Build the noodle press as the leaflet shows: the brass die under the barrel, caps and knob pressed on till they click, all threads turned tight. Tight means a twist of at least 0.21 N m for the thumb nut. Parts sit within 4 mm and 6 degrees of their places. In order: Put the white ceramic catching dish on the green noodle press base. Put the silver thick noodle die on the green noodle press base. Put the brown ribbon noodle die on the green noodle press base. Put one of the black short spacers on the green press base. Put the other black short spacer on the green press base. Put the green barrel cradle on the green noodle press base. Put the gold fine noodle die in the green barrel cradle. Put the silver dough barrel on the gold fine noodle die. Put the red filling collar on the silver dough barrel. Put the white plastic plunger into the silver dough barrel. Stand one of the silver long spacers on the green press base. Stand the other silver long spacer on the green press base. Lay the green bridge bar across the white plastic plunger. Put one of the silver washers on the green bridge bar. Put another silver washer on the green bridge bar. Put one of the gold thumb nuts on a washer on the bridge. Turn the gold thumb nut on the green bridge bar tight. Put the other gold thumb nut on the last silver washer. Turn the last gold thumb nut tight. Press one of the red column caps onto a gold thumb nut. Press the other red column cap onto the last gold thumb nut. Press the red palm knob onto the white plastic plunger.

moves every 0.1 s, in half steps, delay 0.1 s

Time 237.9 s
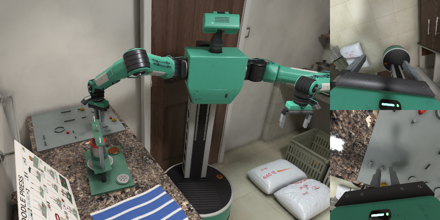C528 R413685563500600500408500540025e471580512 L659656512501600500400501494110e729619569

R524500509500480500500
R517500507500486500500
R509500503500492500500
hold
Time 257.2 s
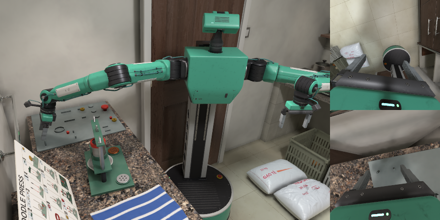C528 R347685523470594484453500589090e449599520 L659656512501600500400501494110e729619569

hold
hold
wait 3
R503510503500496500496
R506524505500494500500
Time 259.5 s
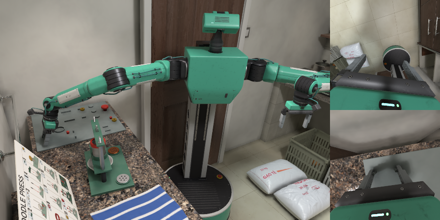C528 R348696523471594483451501587068e447604521 L659656512501600500400501494110e729619569

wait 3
R503494501
R503490501
R503488501
R503486501
R503484501500498500500
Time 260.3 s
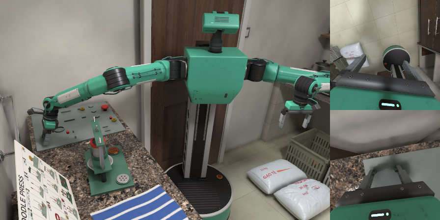C528 R348695523470594483451500587068e447604521 L658656512501600500400501494110e729619569

R503484501
hold
hold
R503492501
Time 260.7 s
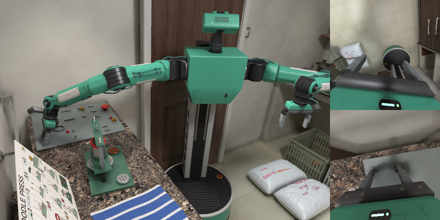C528 R348694523470594482451501587068e447603521 L659656512501600500400501494110e729619569

hold
hold
R507492502
R509492503
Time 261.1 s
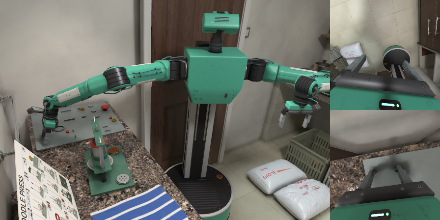C528 R348694523470594483451500587068e447603520 L659656512501600500400501494110e729619569

R516492503500500500500
R520492504502502499500
R525492507
R528492510500506500500
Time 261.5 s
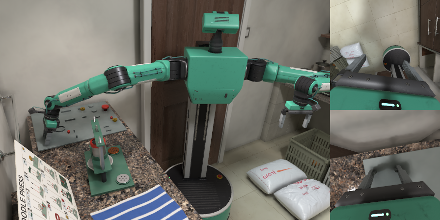C528 R350694523470594482450500586068e449602519 L659656512501600500400501493110e729619569

R532492509500508500500e521484487
R535492506500510500500
R537490505
R538490507
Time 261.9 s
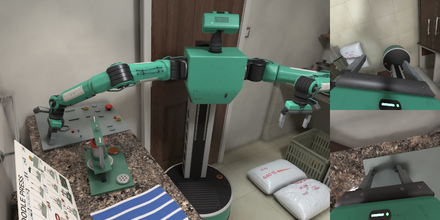C528 R357693524470594483450500587068e454597517 L659656512501600500400501494110e729619569

R538492509
R537494511
R538494513
R536494514
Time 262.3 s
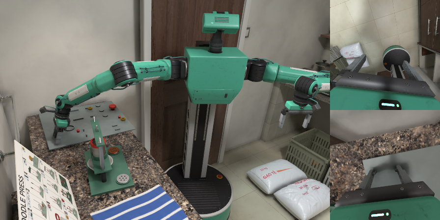C528 R363693525470594483451500587068e457594515 L659656512501600500400501494110e729619569

R534494515
R532494515
R528494514
R523494514
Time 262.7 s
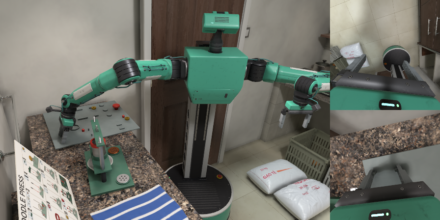C528 R370693527470594483451500587068e461591514 L659656512501600500400501494110e729619569

R518494511
R513494508
R508494506
hold
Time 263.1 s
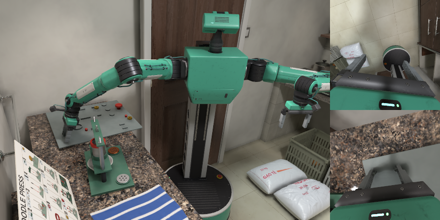C528 R373693528470594483451500587068e463590513 L659656512501600500400501494110e729619569

hold
R506494506
R511494507500506500500
R516494510
R521496512500506500500
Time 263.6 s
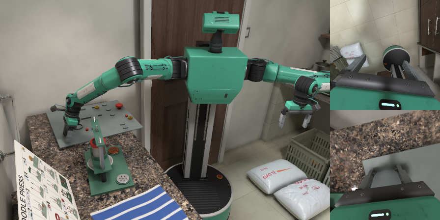C528 R374693529470594483452500587068e463590513 L659656512501600500400501494110e729619569

R528496516
R532496515500508500500
R535496518e519488494
R538496520500508500500e521488493
